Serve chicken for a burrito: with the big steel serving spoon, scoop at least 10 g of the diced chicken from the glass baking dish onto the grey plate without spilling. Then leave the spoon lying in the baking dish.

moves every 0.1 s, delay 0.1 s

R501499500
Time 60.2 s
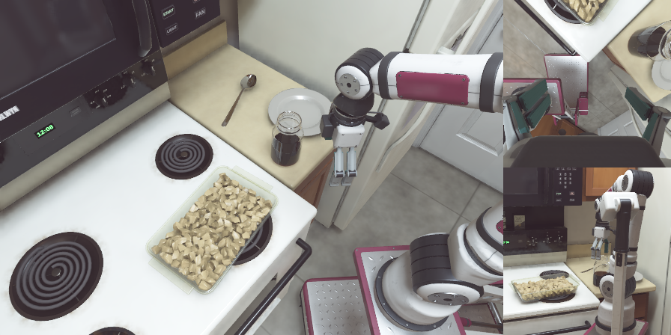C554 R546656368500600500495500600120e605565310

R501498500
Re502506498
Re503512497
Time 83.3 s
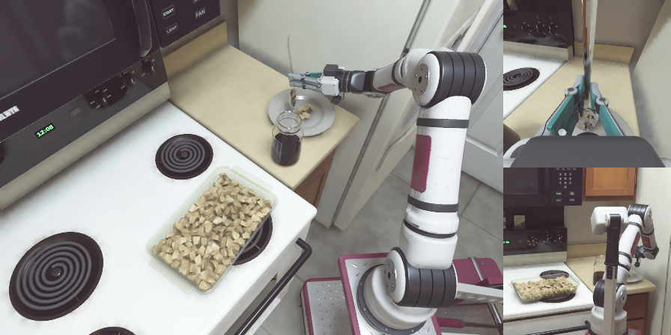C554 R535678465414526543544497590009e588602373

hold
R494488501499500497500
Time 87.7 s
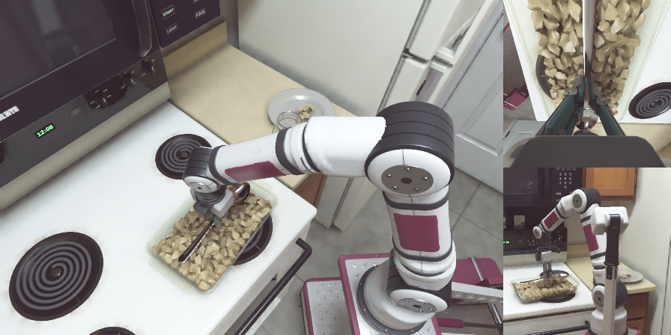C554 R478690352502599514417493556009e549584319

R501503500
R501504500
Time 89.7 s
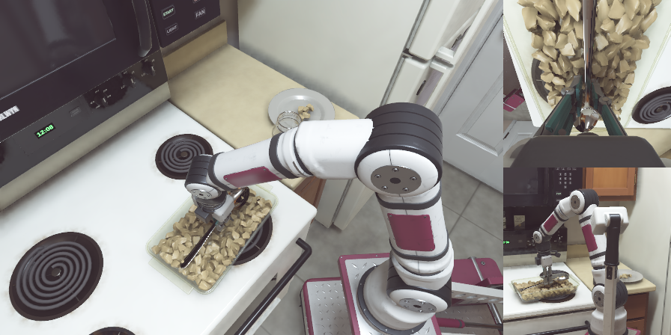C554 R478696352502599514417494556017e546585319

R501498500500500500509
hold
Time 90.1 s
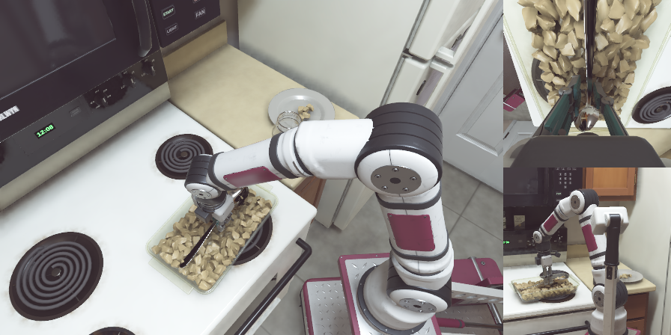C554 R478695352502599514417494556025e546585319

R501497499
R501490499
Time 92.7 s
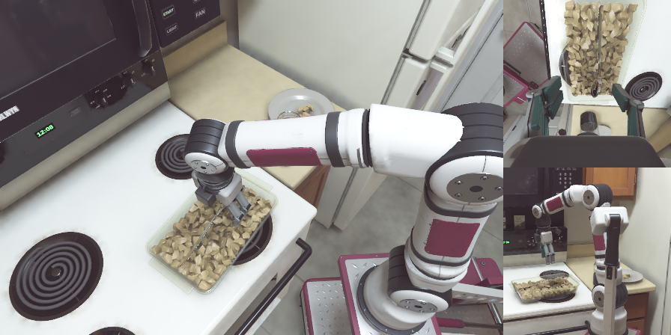C554 R483663345501599514417493556084e564579313

hold
hold
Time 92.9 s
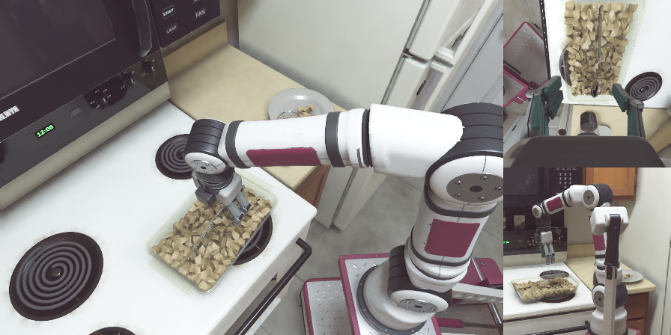C554 R483663345501599514417493556084e564579313

hold
hold
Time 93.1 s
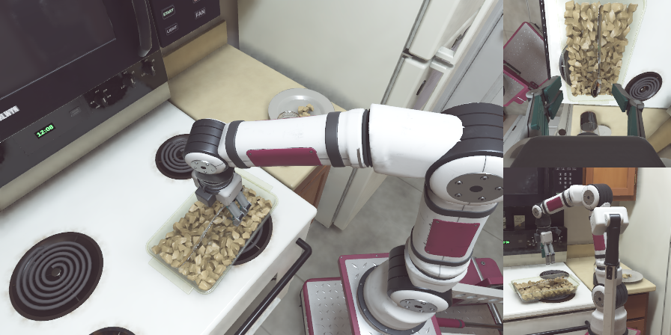C554 R483663345501599514417493556084e564579313

hold
hold
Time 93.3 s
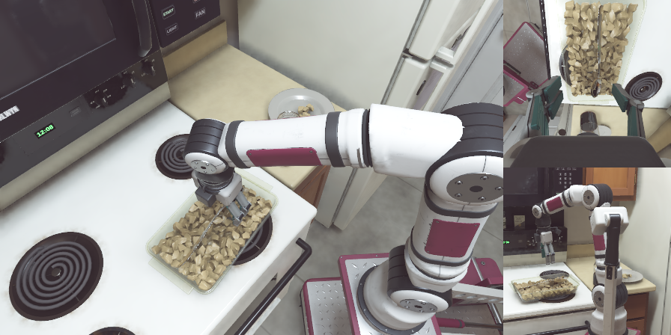C554 R483663345501599514417493556084e564579313

done
